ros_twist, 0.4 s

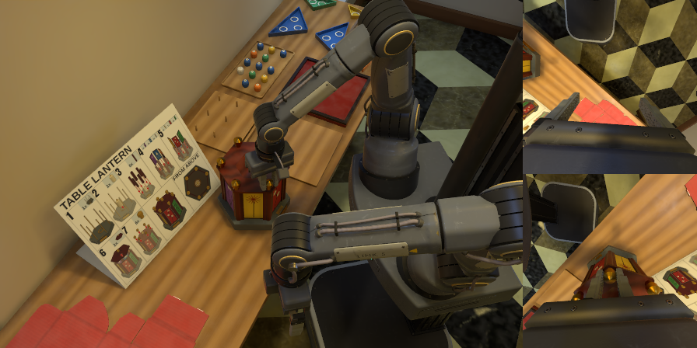R 393 -144 1004, 0 0 -100, 98 22 0, 23. L 435 222 1124, 0 0 -100, 0 100 0, 110. Base. Camera 556 573 1987, -12 -60 -79, -98 20 0

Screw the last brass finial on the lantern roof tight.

right_twist: {linear: {x: 0.000, y: 0.000, z: -0.001}, angular: {x: 0.00, y: 0.00, z: -1.70}}
right_gripper: {position: 0.000}
left_twist: {linear: {x: 0.000, y: 0.000, z: 0.000}, angular: {x: 0.00, y: 0.00, z: 0.00}}
left_gripper: {position: 0.110}
cmd_vel: {linear: {x: 0.000, y: 0.000}, angular: {z: 0.000}}
